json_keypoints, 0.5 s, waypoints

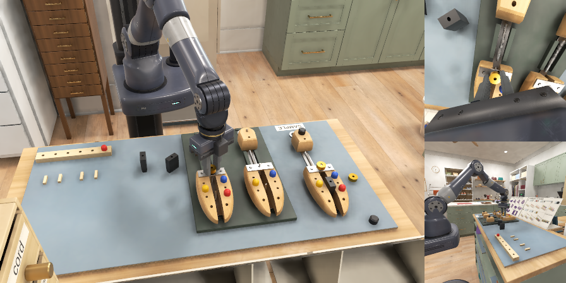R 619 79 81, 0 0 -100, -36 93 0, 23. Base. Camera 1285 -153 766, -72 25 -64, 32 95 1
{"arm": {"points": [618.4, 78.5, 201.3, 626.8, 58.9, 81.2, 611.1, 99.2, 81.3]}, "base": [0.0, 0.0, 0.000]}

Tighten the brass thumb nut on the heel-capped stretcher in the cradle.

{"arm": {"points": [617.6, 76.7, 201.4, 628.5, 50.0, 81.4, 607.6, 104.2, 81.4]}, "base": [-0.1, 0.1, 0.000]}
